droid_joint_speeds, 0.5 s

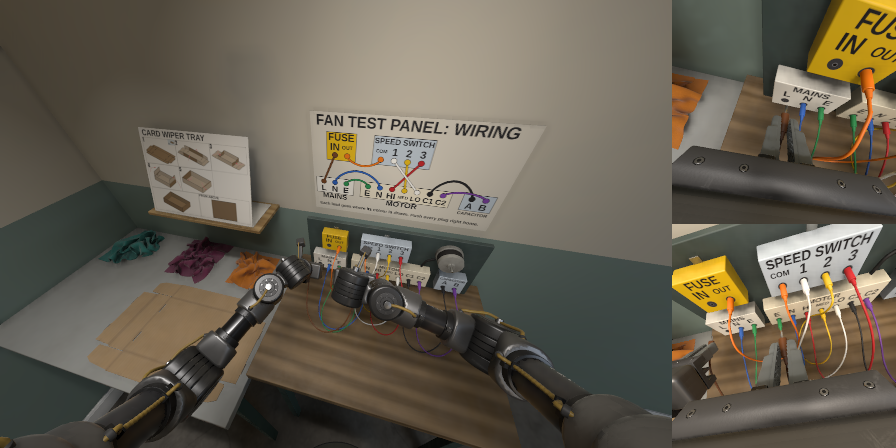R joints 42 13 -68 103 -3 -99 -99, 575 -68 1058, 68 -17 -71, -24 -97 0, 10. L joints 29 9 -36 83 -13 -60 -142, 670 84 988, 68 -17 -71, -24 -97 0, 10. Torso joints 936. Base. Head 0 40. Camera 136 0 1642, 76 0 -64, 0 -100 0

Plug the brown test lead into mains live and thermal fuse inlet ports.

[0.00, -0.01, 0.04, -0.06, -0.01, 0.05, -0.04, 1.00, 0.12, -0.10, -0.14, -0.59, 0.17, 0.43, -0.06, 1.00, 0.000, 0.000, 0.000, 0.000, 0.00, 0.00]
